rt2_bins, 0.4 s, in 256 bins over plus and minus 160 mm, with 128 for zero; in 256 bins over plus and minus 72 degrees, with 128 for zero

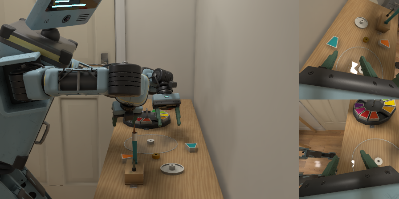R 377 30 98, -11 63 -77, 98 19 1, 68. L 559 7 95, 5 -64 -77, -100 -8 0, 68. Base. Camera 310 -1583 621, 10 96 -26, 99 -11 0

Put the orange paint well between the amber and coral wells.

0 128 128 128 128 128 128 98 128 128 128 128 128 128 98 83 84 121
